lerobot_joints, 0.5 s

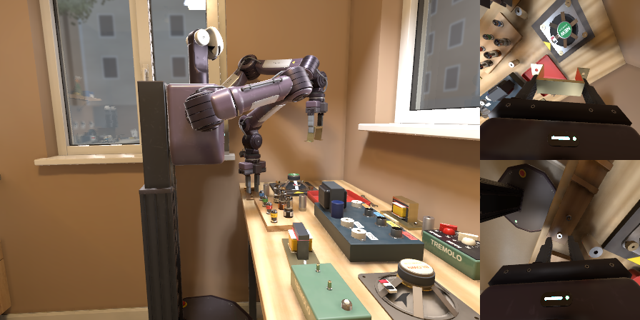R joints 107 -6 -109 117 -64 6 95, 261 67 42, 0 0 -100, 90 44 0, 31. L joints 138 8 -131 76 -73 53 103, 544 89 288, -1 0 -100, 72 70 -1, 81. Torso joints 685. Base. Camera 84 -1007 338, 11 98 -15, 99 -12 -2
{"right_j1.pos": 107.1, "right_j2.pos": -6.1, "right_j3.pos": -108.6, "right_j4.pos": 116.6, "right_j5.pos": -64.4, "right_j6.pos": 6.4, "right_j7.pos": 95.0, "right_grip.pos": 28, "left_j1.pos": 137.9, "left_j2.pos": 7.8, "left_j3.pos": -130.8, "left_j4.pos": 76.4, "left_j5.pos": -72.7, "left_j6.pos": 53.2, "left_j7.pos": 103.3, "left_grip.pos": 74, "t1.pos": 684.8, "forward.pos": 0.0, "left.pos": 0.0, "turn_left.pos": 0.0}

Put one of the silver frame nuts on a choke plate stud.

{"right_j1.pos": 105.8, "right_j2.pos": -6.5, "right_j3.pos": -110.1, "right_j4.pos": 116.0, "right_j5.pos": -63.8, "right_j6.pos": 4.9, "right_j7.pos": 95.0, "right_grip.pos": 25, "left_j1.pos": 137.9, "left_j2.pos": 7.7, "left_j3.pos": -130.9, "left_j4.pos": 76.3, "left_j5.pos": -72.8, "left_j6.pos": 53.3, "left_j7.pos": 103.1, "left_grip.pos": 70, "t1.pos": 684.9, "forward.pos": 0.0, "left.pos": 0.0, "turn_left.pos": 0.0}
